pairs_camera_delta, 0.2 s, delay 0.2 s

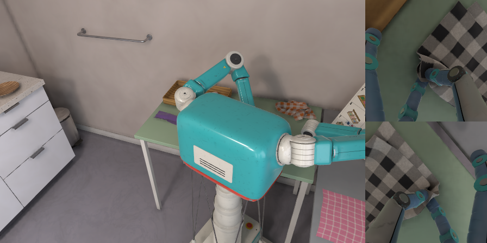R 612 167 1406, 18 62 77, -37 76 -53, 0, tips 0 -5 123, 75 0 122, 0 7 122, -75 0 122. L 364 114 1507, 17 62 77, 37 -76 53, 0, tips 0 7 120, 75 0 122, 0 -2 125, -83 0 119. Base. Camera 1095, -9 -78 -62

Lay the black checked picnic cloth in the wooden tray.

R: position x=-1 y=+5 z=+1 rotation rx=+0.2 ry=+0.2 rz=-0.3 thumb thumb_x=+0 thumb_y=+32 thumb_z=-30 index index_x=+1 index_y=+0 index_z=+0 middle middle_x=+0 middle_y=-41 middle_z=-44 ring ring_x=+0 ring_y=+0 ring_z=+0 | L: position x=-1 y=+6 z=+1 rotation rx=+0.2 ry=+0.3 rz=-0.2 thumb thumb_x=+0 thumb_y=-26 thumb_z=-22 index index_x=+0 index_y=+0 index_z=+0 middle middle_x=+0 middle_y=+43 middle_z=-51 ring ring_x=-1 ring_y=+0 ring_z=-1 | base forward=+0 left=+0 turn_left=+0.0
